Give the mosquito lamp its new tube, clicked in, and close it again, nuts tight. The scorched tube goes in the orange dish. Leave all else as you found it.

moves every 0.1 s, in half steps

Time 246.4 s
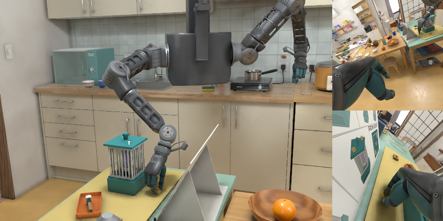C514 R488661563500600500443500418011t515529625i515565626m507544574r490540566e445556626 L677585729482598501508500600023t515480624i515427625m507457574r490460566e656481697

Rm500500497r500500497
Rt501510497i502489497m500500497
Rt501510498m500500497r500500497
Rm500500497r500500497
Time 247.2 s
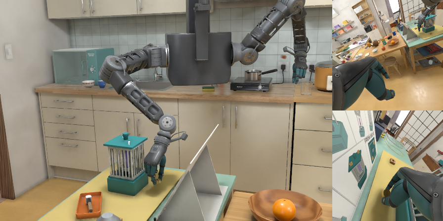C514 R488647563500600500443500418010t515529625i515564626m507544567r490540559e442550627 L677585729482598501508500600023t515480624i515427625m507457574r490460566e656481697

R498360499e462424521 Le500500500
R490362501500496500500e457424530
R477366500500488500500i501490498r500501499
R450376503502474501500
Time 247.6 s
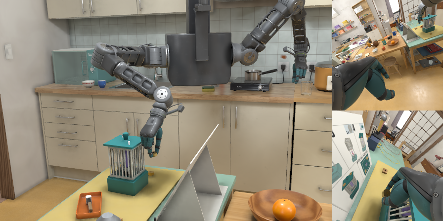C514 R485619564500600499448499415010t515529625i515565626m507544565r490542558e432535634 L678585729482598501508500600023t515480624i515427625m507457574r490460566e656481697

R425390505502460501500
R406412505500450500500
R403432507500446500500
R423454505500456500500
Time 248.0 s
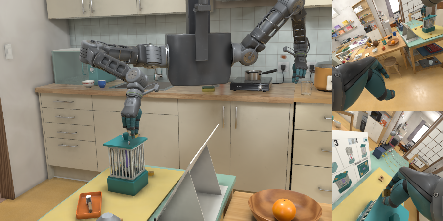C514 R466602565500600499480499402010t515529625i515565626m507544565r490542557e414532654 L677585729482598501508500600023t515480624i515427625m507457574r490460566e656481697

R450472503500472500500
R477486500500486500500
Re492512509
hold
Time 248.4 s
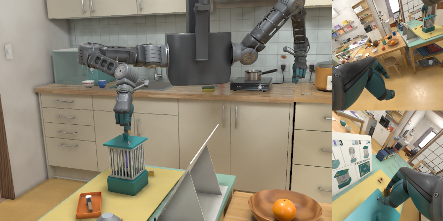C514 R462599565500600499489499401010t515529625i515565626m507544565r490542557e409534661 L677585729482598501508500600023t515480624i515427625m507457574r490460566e656481697

hold
hold
hold
R503512499t502511497i502488496m500501499
R507524500501500498500t502512497i502487496r500501499
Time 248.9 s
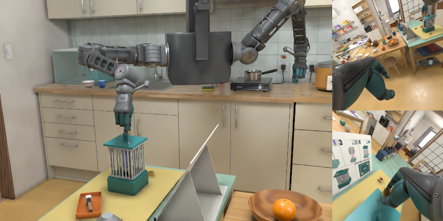C514 R462600565500600499489499401010t515529625i515564626m507544565r490542557e409535661 L677585729482598501508500600023t515480624i515427625m507457574r490460566e657480698

R506530501m500501498
R502524501
R500516500r500500499
R500508500
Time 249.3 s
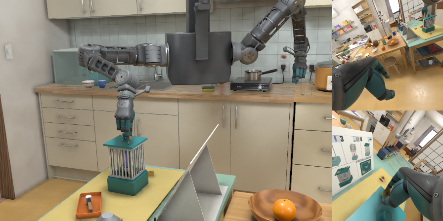C514 R462605565500600500489500401010t516529625i515564626m507545563r490543556e410536659 L677585729482598501508500600023t515480624i515427625m507457574r490460566e657480697

hold
hold
R500500500
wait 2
R500502500
R502506501501500503500
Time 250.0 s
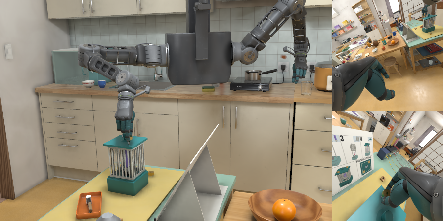C514 R462606565500600500489500401010t516529625i515564626m507545563r490543556e410536659 L677585729482598501508500600023t515480624i515427625m507457574r490460566e657480697

R502508501
R500508500
R500508500
R500510500
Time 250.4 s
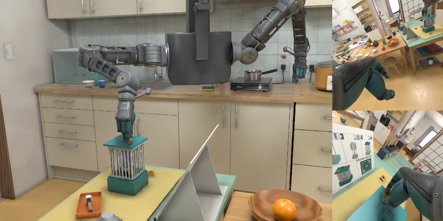C514 R462607565499600500489500401010t516529625i515564626m507545563r490543556e410536659 L677585729482598501508500600023t515480624i515427625m507457574r490460566e657480697

R500510500
R500510500
R502508501
R502506501
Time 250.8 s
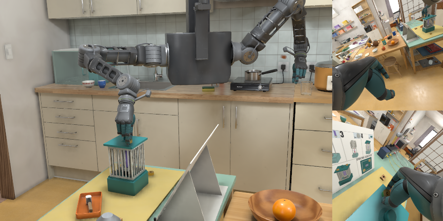C514 R462609565499600500489500401010t516529625i515564626m507545563r490543556e410537658 L677585729482598501508500600023t515480624i515427625m507457574r490460566e657480697

R502504501
hold
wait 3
R502504501500546500500t500515496i502485496
R502504501500594500500
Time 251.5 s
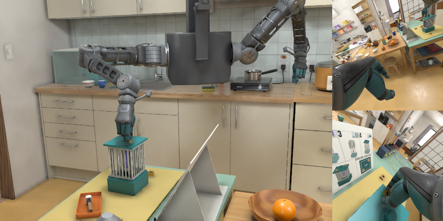C514 R462609565500600500479500402010t515529625i515564626m507545563r490543556e411537657 L677585729482598501508500600023t515480624i515427625m507457574r490460566e657480697

R502504501500620500500t501516496
R501504503499624502500t503515496i503484495
R501504503501626503500e579500414
R501504503501626503500e586502418
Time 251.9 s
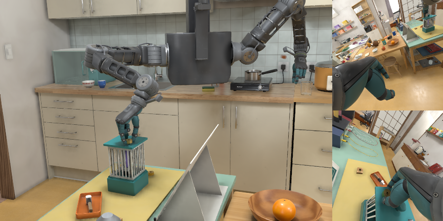C514 R462610565500600500412500452010t514530625i516564626m507545563r490543556e424536641 L677585729482598501508500600023t515480624i515427625m507457574r490460566e657480697

R503504502502626501500
R502504504502626501500e581514438
R502504504502626501500e581502446
R502504504502626501500e573502455
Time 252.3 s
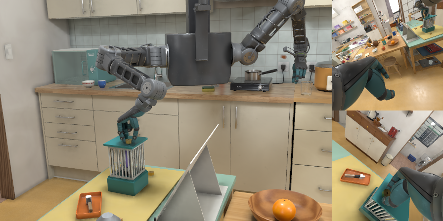C514 R462610565500600500407500538010t515530625i516564626m507545563r490543556e440537628 L677585729482598501508500600023t515480624i515427625m507457574r490460566e656481697

R503502502502626501500e562512467
R503504502502626501500
R503504502502626501500
R503504502500626500500
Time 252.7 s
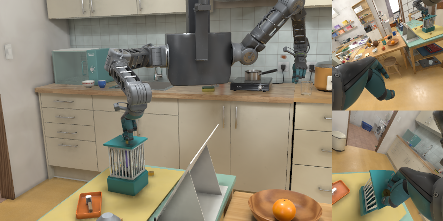C514 R462610565500600500471500596010t516530625i516564626m507545563r490543556e449542623 L677585729482598501508500600023t515480624i515427625m507457574r490460566e656481697

R503504502500626500500
R503504502500626500500
R503504502500626500500e428502539
R501504503500626500500
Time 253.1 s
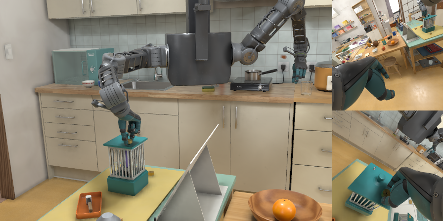C514 R462610565499600500556501583010t516529625i516563626m507545563r490543556e441545628 L677585729482598501508500600023t515480624i515427625m507457574r490460566e656481697

R502504501501626498500t502516496i501486496
R502502501499626497500
R501502503498626499500
R501504503498624499500
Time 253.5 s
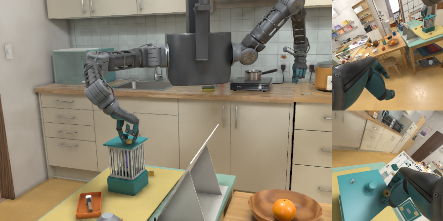C514 R462610565498600500600502509010t516529625i515563626m507545563r490543556e421543644 L677585729482598501508500600023t515480624i515427625m507457574r490460566e656481697

R501504503499610497500
R501502503499596497500
R501504503498584499500
R501502503498554499500
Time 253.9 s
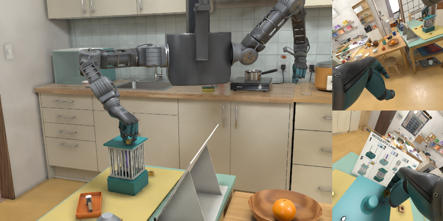C514 R462610565499600501581501442010t515529625i515564626m507545563r490543556e411541658 L677585729482598501508500600023t515480624i515427625m507457574r490460566e656481697

R501502503498522499500
hold
hold
R501502498t503513497i502488497
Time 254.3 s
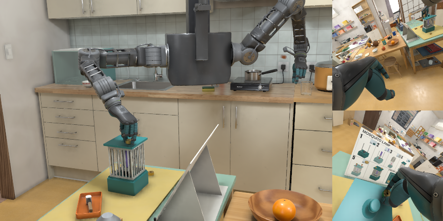C514 R462610565500600500575500434010t515529625i515564626m507545563r490543556e410541659 L677585729482598501508500600023t515480624i515427625m507457574r490460566e656481697

R499498497t501505499i501495499
R501490498t500499500i500501500
R501482498500494500500t499497500i499503500
R501480498500466500500t500496500i500505500
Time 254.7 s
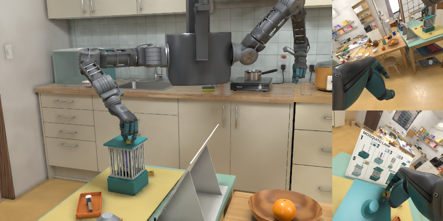C514 R463608565500600500578500437015t515526625i515566626m507545563r490543556e410541659 L678585729482598501508500600023t515480624i515427625m507457574r490460566e656481697

R499486497500434500500t500494499i500507499m500500503r500498504
R501492498500410500500t500496499i500504499m500499506r500499505
R501494498501394498500t500499499m499500506r500500506
R501494498501382498500t500501500m499500506r500499506
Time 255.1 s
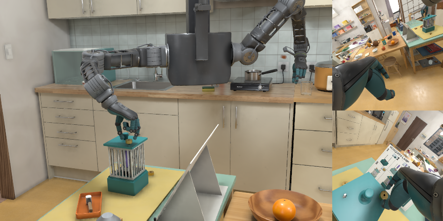C514 R462606565500600500600500498020t515522624i515571625m506545569r490542561e417543649 L677585729482598501508500600023t515480624i515427625m507457574r490460566e656481697

R503498499501376498500m499499505
R502500501500374500500i500499500m500499504r500499503
R501502503500374500500m500499503
R500502500499374502500m500500502r500500501
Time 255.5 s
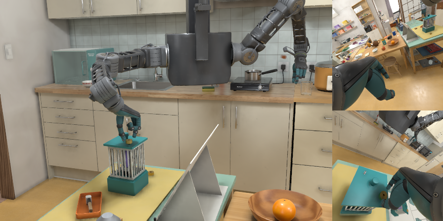C514 R462606565501600500564499577019t515523625i515571625m506543573r490540565e435545631 L677585729482598501508500600023t515480624i515427625m507457574r490460566e656481697

R500502500501376503500
R500500500501376503500e564480466
R498500499501374503500e544458480 Le500498500
R497500498498374503500
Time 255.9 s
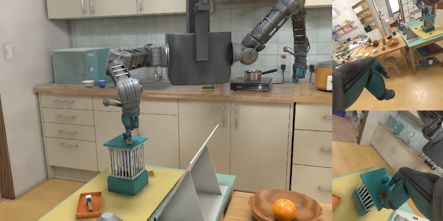C514 R463606565501600500481500598019t515523625i515571625m506543574r490540566e449541623 L678585729482598501508500600023t515480624i515427625m507457574r490460566e656481697

R497500498498376503500e492456505
R497500501499376502500
R497502501500376500500
R497502501502376501500
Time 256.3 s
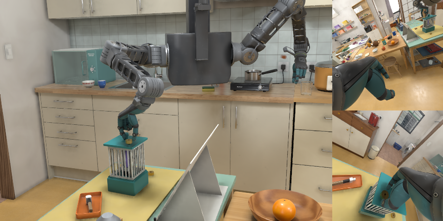C514 R462606565500600500412500547019t515523625i515571625m506543574r490540566e444533626 L678585729482598501508500600023t515480624i515427625m507457574r490460566e656481697

R497500501500376500500
R500500500500376500500
R500502500501376498500
R500504500501376498500
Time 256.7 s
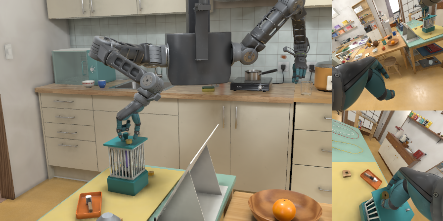C514 R462606565500600501408500461019t515523625i515571625m506543574r490540566e431528636 L678585729482598501508500600023t515480624i515427625m507457574r490460566e657481697

R500504500501376498500e409528583
R499506502499378497500
R497510501499384497500
R497510498499394497500
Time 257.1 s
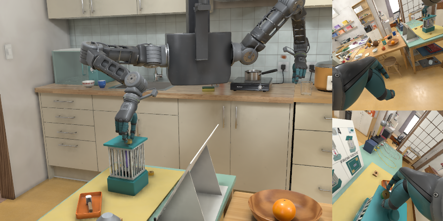C514 R463608565499600501469501405019t515523625i515571625m506543574r490540566e414533653 L677585729482598501508500600023t515480624i515427625m507457574r490460566e657481697

R497506498498432499500
R497502498498472499500
hold
hold
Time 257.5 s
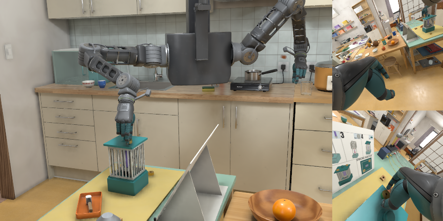C514 R462608565499600500490500400019t515523625i515571625m506543574r490540566e411535658 L678585729482598501508500600023t515480624i515427625m507457574r490460566e657481697

hold
hold
R500504500499502497500t500505500i500496500
R500508500
R499506502501500498500t500505500i500496500
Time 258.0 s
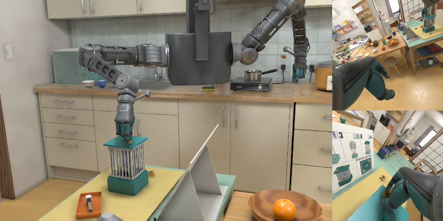C514 R462609565500600500489500401015t515526625i515568625m506543574r490540566e411536658 L677585729482598501508500600023t515480624i515427625m507457574r490460566e656481697

Rt500499500i500496500
Rt500499500i500496500
R501500498500508500500i500495500
R502502501500546500500t500502500i500499500e514512476
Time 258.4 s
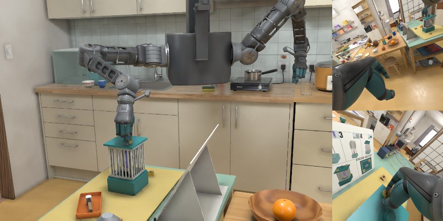C514 R462609565501600500487500401014t515525625i515565626m506543574r490540566e411536658 L677585729482598501508500600023t515480624i515427625m507457574r490460566e656481697

R502502501502590501500t501507499i501495499m500500499r500500499e530516450
R501502503502616501500t501512497i501491497m500500497r500500497
R502500501501624503500t502512497i502489497
R502500501501626503500t502511497i501488496m500500497r500500497e576496415
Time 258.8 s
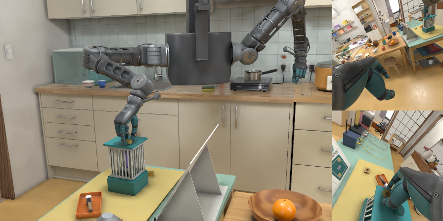C514 R462610565502600500425501434010t514528624i516564625m506544572r490540563e419538645 L678585729482598501508500600023t515480624i515427625m507457574r490460566e657481697

R502500501501626503500t503512497m500500497r500500497e582494421
R502500501501626503500m500500497
R503500502502626504500m500500497r500500497e580510440
R503500502503626502500e580498447
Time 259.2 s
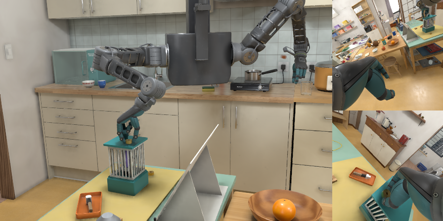C514 R462610565501600499402501517010t514528624i515563625m506544568r490540560e435538631 L677585729482598501508500600023t515480624i515427625m507457574r490460566e656481697

R503498502503626502500m500500497r500501497e575496456
R502498501502624501500
R503500502502624501500m500500497r500501498e541526478 Le500500500
R503500499502624501500
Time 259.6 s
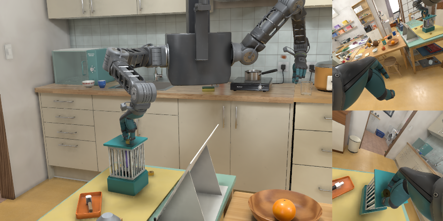C514 R462610566501600500452500588010t515528624i515563625m506544565r490542557e447540624 L677585729482598501508500600023t515480624i515427625m507457574r490460566e656481697

R503498499502624501500
R502500501500624500500m500501498r500501499
R502500501500624500500
R500500500502624501500
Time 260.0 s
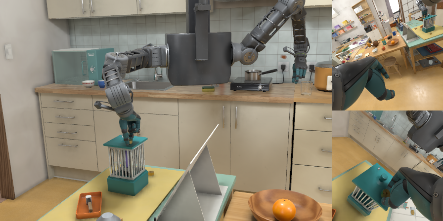C514 R462610565500600499538500593011t515528624i515563625m506545563r490542556e444545626 L677585729482598501508500600023t515480624i515427625m507457574r490460566e656481697

R500500500503624499500
R500500500501624498500
R500500500500624500500
R500500500500624500500
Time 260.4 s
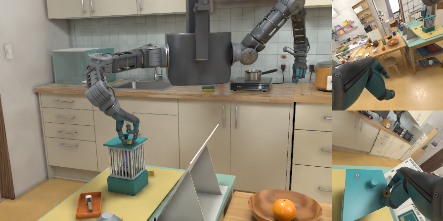C514 R462610565500600500596500529011t515528624i515563625m506545562r490543556e425546639 L677585729482598501508500600023t515480624i515427625m507457574r490460566e656481697

R500500500500624500500
R499500502500612500500
R499500502498596499500
R500500500498582499500
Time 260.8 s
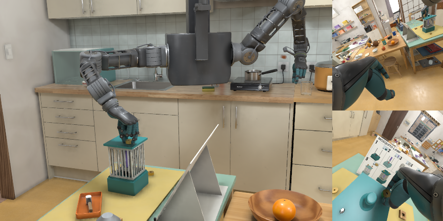C514 R462610565500600501588500452011t514528624i515563625m506545562r490543556e412543656 L677585729482598501508500600023t515480624i515427625m507457574r490460566e656481697

R502498501498550499500
R502498501498520499500
hold
hold
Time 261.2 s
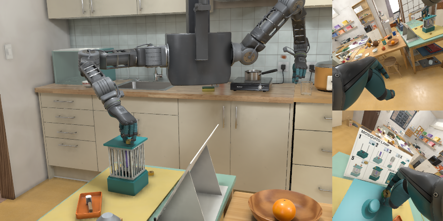C514 R462610565501600500574499433011t514528624i515563625m506545562r490543556e409543660 L677585729482598501508500600023t515480624i515427625m507457574r490460566e656481697

R502498501499498502500t502509498i501492498
R500496500t501503499i501497499
R500490500t500499500i500501500
R500484500500494500500t500497500i500503500
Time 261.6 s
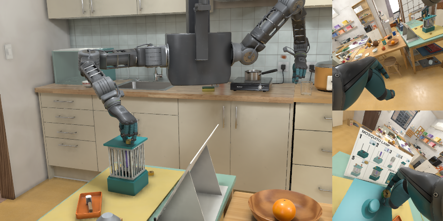C514 R462609565501600500575500434012t514527624i515565625m506545562r490543556e409542660 L678585729482598501508500600023t515480624i515427625m507457574r490460566e656481697

R500484500500466500500t500496500i500504500
R501488498500434500500
R501492498500410500500t501498500m500499504r500499504
R501494498500394500500i500502500m500499506r500499505
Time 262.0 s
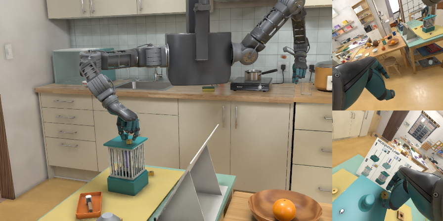C514 R462606565500600500595500468018t514524624i515568625m506544563r490542557e413543653 L677585729482598501508500600023t515480624i515427625m507457574r490460566e656481697

R500496500500382500500m500500506r500499505
R503498499499376497500m500500506r500499505e589504404
R503500499501374498500m500500506r500499505
R500500500500374500500m500499504r500499504
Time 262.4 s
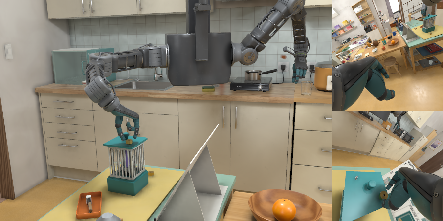C514 R462606565501600500586499551018t514523624i515570625m506543572r490541564e430545635 L677585729482598501508500600023t515480624i515427625m507457574r490460566e656481697

R500502500499376502500m500500502
R500502500499376502500m500500501
R500502500498374503500t501500500
R498500499498374503500e539466481 Le502500501
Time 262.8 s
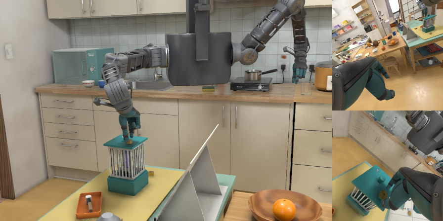C514 R463606565502600500515500599018t515523624i515570625m506543574r490540566e447545624 L678585729482598501508500600023t515480624i515427625m507457574r490460566e656481697

R497500501498376503500e516448493
R496500500498376503500
R496502500499376502500
R497502501499376502500e462456524
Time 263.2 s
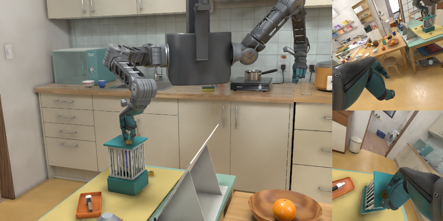C514 R462606565501600500433501574018t515523624i515570625m506543574r490540566e446535625 L678585729482598501508500600023t515480624i515427625m507457574r490460566e656481697

R500500500500376500500
R500500500500376500500
R497500501500376500500
R497502501498376499500
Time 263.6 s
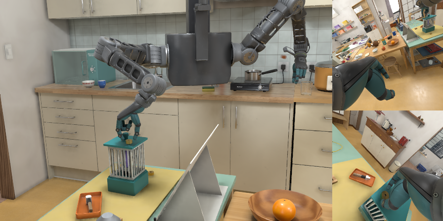C514 R462607565500600500400500494018t515523624i515570625m506543574r490540566e435528633 L678585729482598501508500600023t515480624i515427625m507457574r490460566e656481697

R500502500499376497500e413506572
R502504501499376497500e409528583
R500508500499378497500
R497512501498384499500
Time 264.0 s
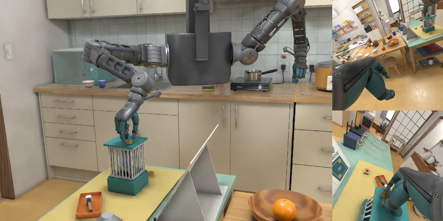C514 R462608565501600501441501419018t515523624i515570625m506543574r490540566e418531649 L677585729482598501508500600023t515480624i515427625m507457574r490460566e656481697

R498510499498394499500
R498506499498432499500
R497502498499472497500
R498500496499496497500
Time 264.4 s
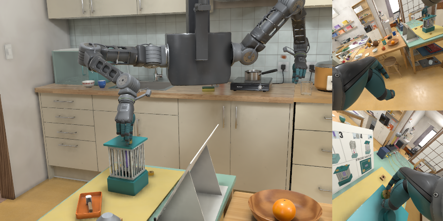C514 R462609565500600500489500401018t515523624i515570625m506543574r490540566e411535658 L677585729482598501508500600023t515480624i515427625m507457574r490460566e656481697

hold
hold
hold
R500504500t500504500i500496500
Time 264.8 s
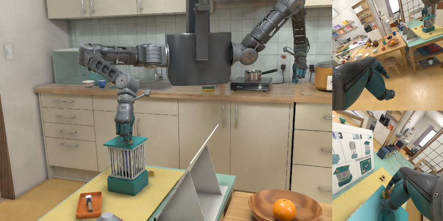C514 R462609565500600500489500401018t515523624i515570625m506543574r490540566e411535658 L677585729482598501508500600023t515480624i515427625m507457574r490460566e656481697

R500508500
R500508500502500501500t500504500i500496500
Rt500499500i500496500
Ri500496500
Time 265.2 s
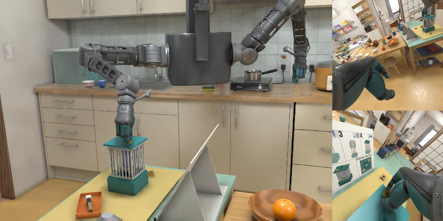C514 R462610565500600501489501401014t515525624i516565625m506543574r490540566e411535658 L677585729482598501508500600023t515480624i515427625m507457574r490460566e656481697

R500500500500508500500i500496500
R499500502500546500500i500496500e513510478
R501502503500590500500t500503500i500498500
R502502501499616502500t501507499i501494498m500500499r500500499
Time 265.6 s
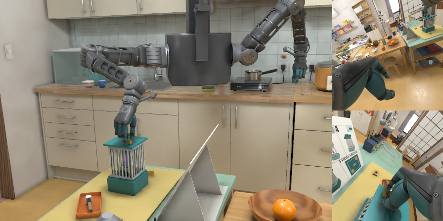C514 R462610565501600501449501414013t515525624i515564626m506543574r490540566e414536653 L677585729482598501508500600023t515480624i515427625m507457574r490460566e656481697

R502500501501622503500t501512497i502489496m500500497r500500497
R502498501501624503500t501513497i501488496
R502498501501626503500i501488496m500500497r500500497e585494420
R503498502501626503500t502512497m500500497r500500497
